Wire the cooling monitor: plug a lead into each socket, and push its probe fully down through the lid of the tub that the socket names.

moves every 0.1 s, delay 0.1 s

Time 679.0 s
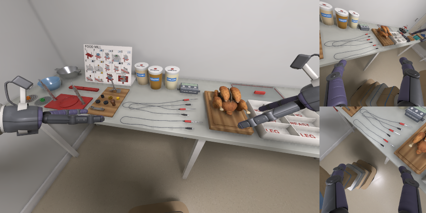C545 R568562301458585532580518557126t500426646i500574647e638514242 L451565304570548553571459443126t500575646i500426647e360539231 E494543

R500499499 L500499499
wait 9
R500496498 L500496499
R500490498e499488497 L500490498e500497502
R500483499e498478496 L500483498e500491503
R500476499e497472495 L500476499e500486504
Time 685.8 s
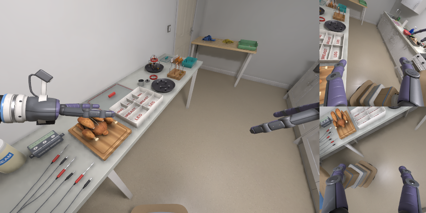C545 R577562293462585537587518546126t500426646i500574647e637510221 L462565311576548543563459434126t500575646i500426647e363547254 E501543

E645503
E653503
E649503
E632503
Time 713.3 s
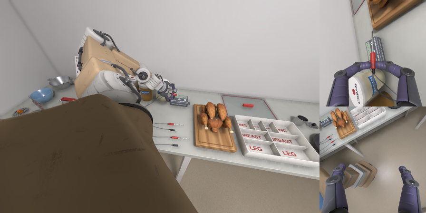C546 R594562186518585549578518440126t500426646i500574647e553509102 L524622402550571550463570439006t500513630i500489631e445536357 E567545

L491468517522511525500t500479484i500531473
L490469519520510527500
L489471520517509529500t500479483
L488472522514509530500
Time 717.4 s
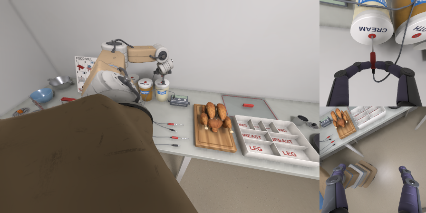C546 R594562186518585550578518440126t500426646i500574647e553509102 L506608436496562578400499496006t500513630i500490631e458548362 E567545

L499502499
L499502499
L499503498
L500503498
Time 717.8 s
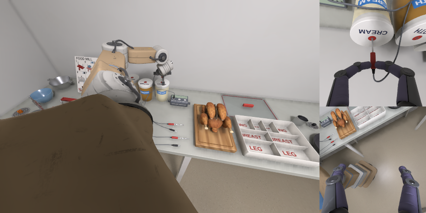C546 R594562186518585550578518440126t500426646i500574647e553509102 L506610436496562578400499496006t500513630i500489631e459548362 E567545

L500503499t500488491i500520486
Lt500486490i500522483
L499500499t500484488i500525480
L499500499t500482486i500528477
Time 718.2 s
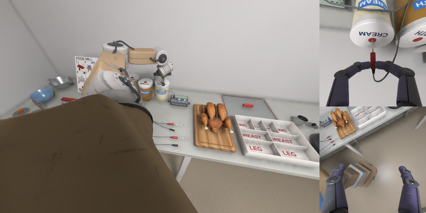C546 R594562186518585550578518440126t500426646i500574647e553509102 L506611436496562578400499496006t500513630i500489631e459549362 E567545

L499501499t500480484i500530474
L499501499t500479484i500531473
L499501499
L500501499
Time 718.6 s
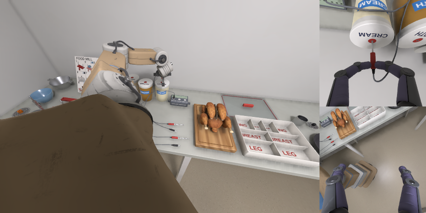C546 R594562186518585550578518440126t500426646i500574647e553509102 L506612436496562578400499496006t500512630i500489631e459549363 E567545

L500501499
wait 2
L499502499
L499505499
L500507499
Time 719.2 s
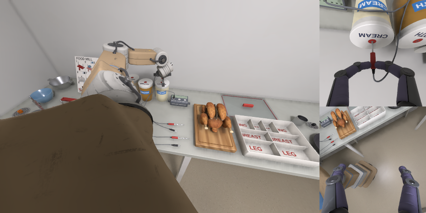C546 R594562186518585550578518440126t500426646i500574647e553509102 L506612436496562579400499495006t500512630i500489631e459549363 E567545

L500508499499501500500
L499507500
L499507499
L499507499
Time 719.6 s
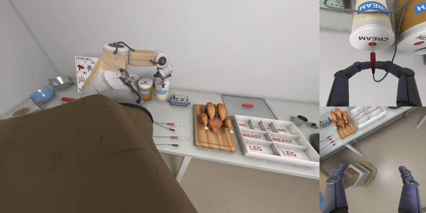C546 R594562186518585550578518440126t500426646i500574647e553509102 L506614436497562578400500496006t500512630i500489631e459550363 E567545

L500506499
L500506499
L499507499
L499507499
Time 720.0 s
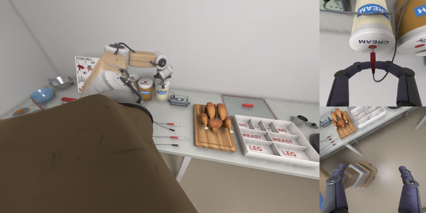C546 R594562186518585550578518440126t500426646i500574647e553509102 L506616436497562578400499496006t500512630i500489631e459550363 E567545

L500507499
L500507499
L499506499
L499506499500500500500
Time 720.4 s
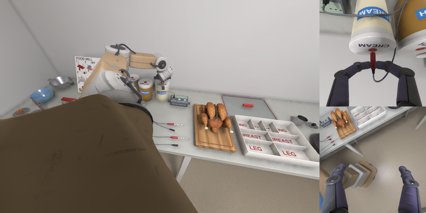C546 R594562186518585550578518440126t500426646i500574647e553509102 L506618436497562578400499496006t500512630i500489631e460551363 E567545

L499507499
L500507499
L499507499
L499507499
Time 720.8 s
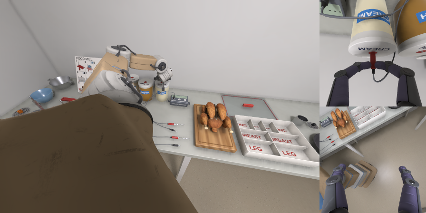C546 R594562186518585550578518440126t500426646i500574647e553509102 L506620436496562579400499496006t500512630i500489631e460552363 E567545

L499508499
L500509499
L500511499
hold
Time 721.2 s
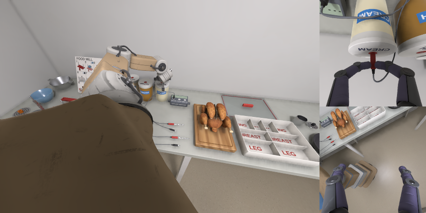C546 R594562186518585550578518440126t500426646i500574647e553509103 L506620437496561579400500495006t500512630i500489631e460553363 E567545

hold
hold
hold
hold
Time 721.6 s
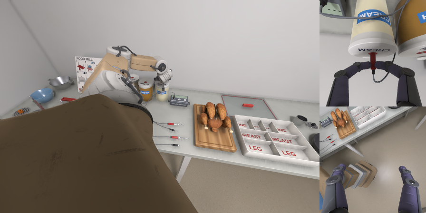C546 R594562186518585550578518440126t500426646i500574647e553509103 L506621437496561579400500495006t500513630i500489631e460553363 E567545

L499507500t500488492i500520487
L499503501t500499499i500502499
L499501502t500502500i500498501
L499499503t500504500i500496501
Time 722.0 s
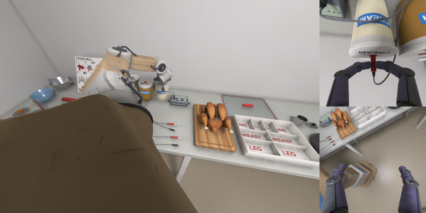C546 R594562186518585550578518440126t500426646i500574647e553509102 L506622437496562578400499496006t500513630i500490631e460553363 E567545

L499494501t500509500i500489500
L499491498t500521500i500479499
L499492497t500518502i500481500
Lt500511502i500487501
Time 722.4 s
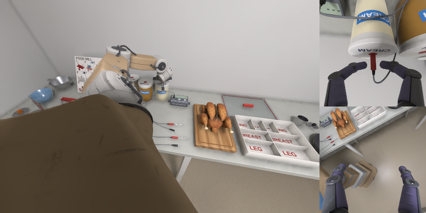C546 R594562186518585549578518440126t500426646i500574647e553509101 L506620437497562578400499496036t500528631i500476631e460552362 E567545

Lt500502500
hold
L500498497t500494498i500505499
L500495487t500488499i500512499
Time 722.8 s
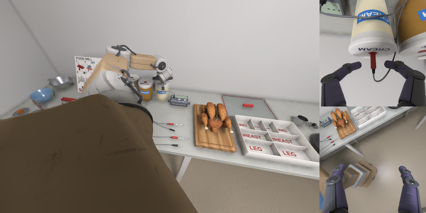C546 R594562186518585550578518440126t500426646i500574647e553509102 L507620437497562578400499496048t500533631i500468632e460552362 E567545

L500492476500499499500t500489499
L501494464500495493500
L503500457499491485500t500497500i500506500
L503506455498488477500i500504500
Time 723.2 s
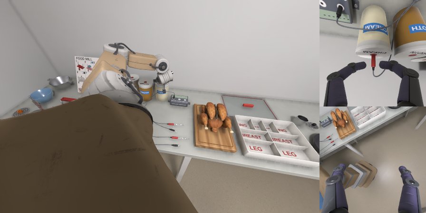C546 R594562186518585549578518440126t500426646i500574647e553509102 L507618425498562578401507492026t500522630i500479631e458550362 E567545

L502509455497486472500t500499500
L501512457494487468500t500497500
L502514460492488467500t500500499i500504498
L502515462490490468500t500496498i500509496
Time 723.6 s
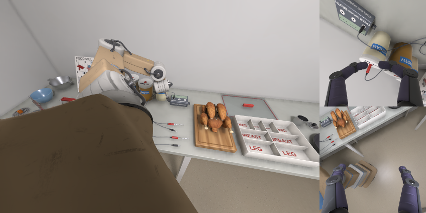C546 R594562186518585549578518440126t500426646i500574647e553509102 L509623408510565575415545473021t500520630i500482631e454546361 E567545

L502515463488493468500t500499499i500503499
L501514465484495469500t500499500i500497501
L501514466481496469500t500500501
L502514468478498471500
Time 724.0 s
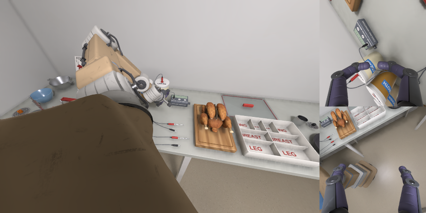C546 R594562186518585550578518440126t500426646i500574647e553509102 L511630392533570564446569452016t500518629i500485630e449538359 E567545

L502516468476500474500
L502518467473502478500
L503520466470503482500
L504522465468504487500
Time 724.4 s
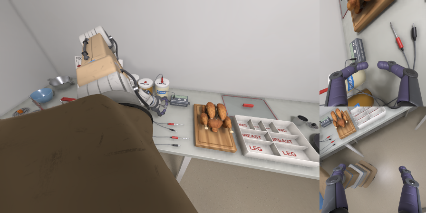C546 R594562186518585550578518440126t500426646i500574647e553509102 L513639376560573533471558424019t500518630i500483630e448538359 E567545

L505525464467506492500
L506526467471506497500
L507527470476506501500
L507524478484505502500
